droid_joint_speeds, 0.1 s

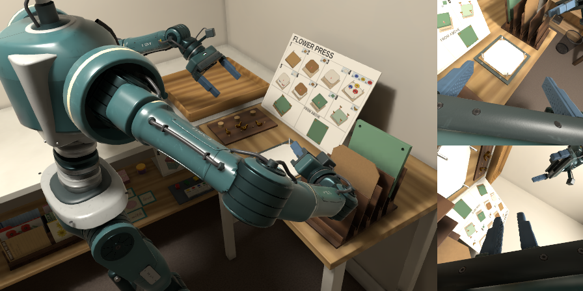R joints 41 78 -81 84 13 62 95, 432 -330 197, 44 90 -7, -58 34 74, 23. L joints 52 36 -58 112 -109 55 -10, 461 -8 258, 25 -75 -62, -95 -32 -1, 110. Torso joints 488. Base. Camera -162 -833 793, 46 66 -60, 78 -62 -9

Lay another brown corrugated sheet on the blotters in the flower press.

[0.53, -0.10, 0.08, -0.38, -1.22, 0.34, 0.22, 0.79, 0.00, 0.00, 0.00, 0.00, 0.00, 0.00, 0.00, 0.00, 0.000, 0.000, 0.000, 0.00]
